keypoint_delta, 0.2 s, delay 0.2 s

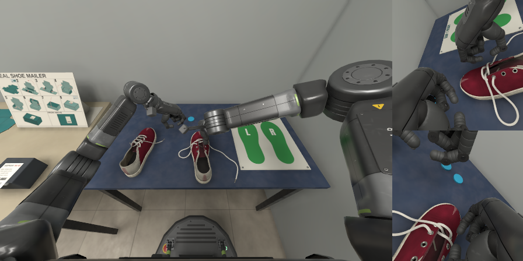R 35 488 373, 4 100 -5, -18 5 98, 8, tips 17 30 106, 18 62 108, 6 44 74, -10 40 66, -22 39 60. L -95 443 409, 4 100 -8, -89 0 -46, 6, tips 18 -32 107, 18 -62 108, 6 -44 74, -10 -40 66, -21 -39 59. Base. Head 0 46. Camera 603, 0 76 66, 100 0 0

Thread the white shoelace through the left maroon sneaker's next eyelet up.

R489535491500499502508499494t501502500i500499500m500500501r500501500l500501500 L499500500505500502497500498t500500500i500500500m500500500r500500500l500500500 B500500500
